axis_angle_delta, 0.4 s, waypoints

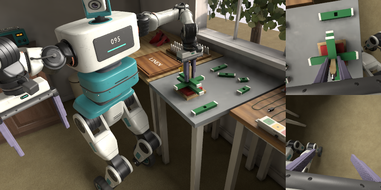R 289 -418 252, 0 0 -100, 0 -100 0, 128. L 288 332 86, 0 0 -100, -33 -94 0, 28. Base. Camera 831 -490 653, -63 55 -55, 71 70 -11

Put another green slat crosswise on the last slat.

right position: 0.0 0.0 0.0
left position: 0.0 0.0 -0.4; rotation: -0.01 -0.98 0.20 0.1; gripper: 5.0
base: 0.0 0.0 0.0
